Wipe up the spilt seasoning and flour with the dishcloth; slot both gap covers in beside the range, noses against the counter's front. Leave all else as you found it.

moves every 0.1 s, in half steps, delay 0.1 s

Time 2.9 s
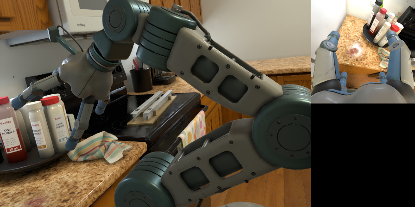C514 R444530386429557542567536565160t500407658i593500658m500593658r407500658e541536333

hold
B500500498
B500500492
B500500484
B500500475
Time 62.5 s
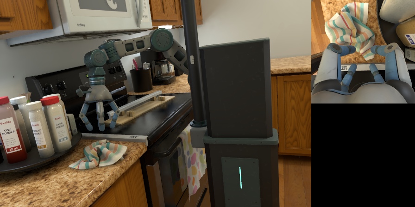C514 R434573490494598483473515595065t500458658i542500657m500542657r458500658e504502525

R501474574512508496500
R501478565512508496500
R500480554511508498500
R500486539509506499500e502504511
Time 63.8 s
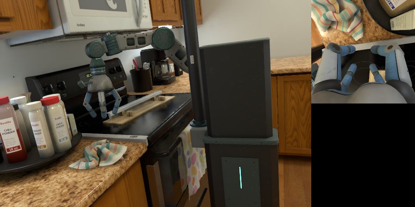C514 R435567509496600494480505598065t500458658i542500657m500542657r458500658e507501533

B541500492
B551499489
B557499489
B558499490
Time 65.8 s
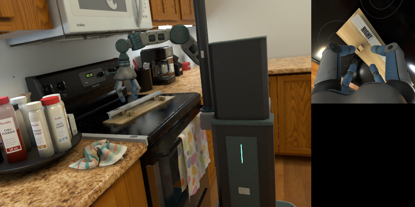C514 R453568573494600499561504579065t500458658i542500657m500542657r458500658e529499580

R500502545502566501500
R501502548502562501500
R501504552502554501500
R503508559503544503500
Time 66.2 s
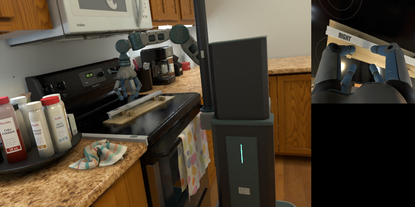C514 R453568582494600502588504547065t500458658i542500657m500542657r458500658e529499581

R503510557504532506500
R504508551504522506500
R503506537503514503500
R503504525501510503500
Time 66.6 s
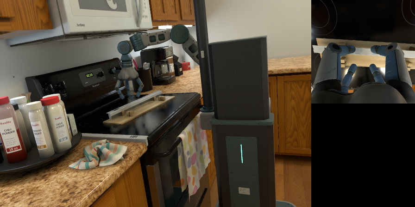C514 R454570595492600505597507522065t500458658i542500657m500542657r458500658e530499586

R502502511
hold
hold
hold
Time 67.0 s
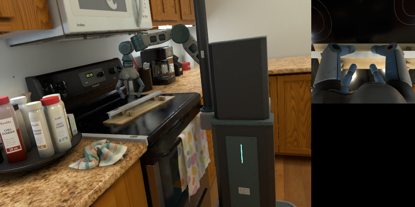C514 R454570597491599506598508518065t500458658i542500657m500542657r458500658e531499586

hold
R500504500
R500508500
R503514499
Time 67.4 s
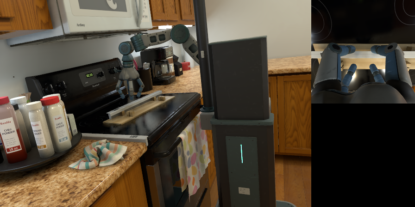C514 R454571597491599506598507519065t500458658i542500657m500542657r458500658e531499586

R503520499
R503526499
R503530499
R503528499
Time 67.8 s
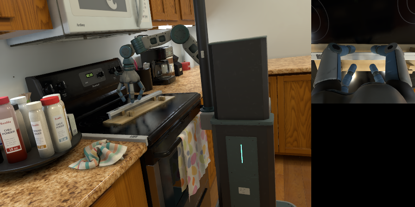C514 R454577597491599506598507519065t500458658i542500657m500542657r458500658e530499587

R503522499
R503516499
R502510501
R502504501
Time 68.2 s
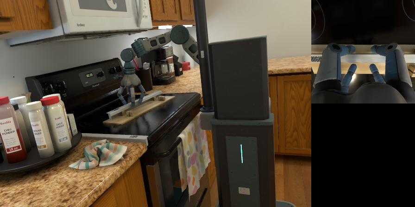C514 R455580597491599506598507519065t500458658i542500657m500542657r458500658e530500587

hold
R500500500
Rt500505500i495500500m500495500r506500500
hold
Rt500505500m500495500
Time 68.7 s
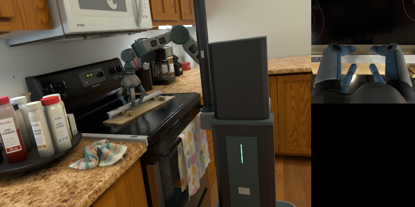C514 R455581597491599506598507519061t500460658i540500657m500540657r460500658e530500587

Rt500505500i495500500m500495500r506500500
Rt500505500i496500500m500495500r506500500
Rt500505500i496500500m500495500r506500500
Rt500505500i496500500m500495500r506500500
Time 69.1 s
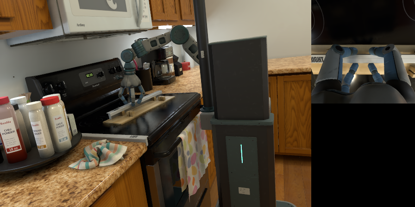C514 R454581597491599506598508519047t500467658i534500657m500533657r468500658e530500587

Rt500501500i496500500m500495500r501500500
Ri499500500m500501500
Rt500506497i493500497m500492497r510500496
Rt500512495i485500494m500485493r519500492
Rt500516494i479500491m500478490r524500489
Rt500514495m500479491r523500490
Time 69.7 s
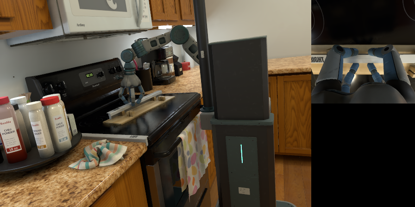C514 R454581597491599506598507519042t500470656i531500656m500531657r470500657e530500587

hold
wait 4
R501496498
hold
hold
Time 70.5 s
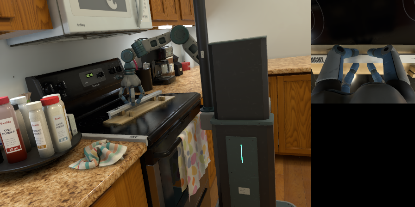C514 R454580597491599506598508519041t500471656i530500656m500530657r470500657e530500587

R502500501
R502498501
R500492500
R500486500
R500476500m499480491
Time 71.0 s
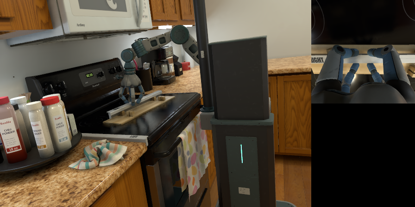C514 R455580597491599506598508519041t500471656i530500656m500530657r470500657e530499587

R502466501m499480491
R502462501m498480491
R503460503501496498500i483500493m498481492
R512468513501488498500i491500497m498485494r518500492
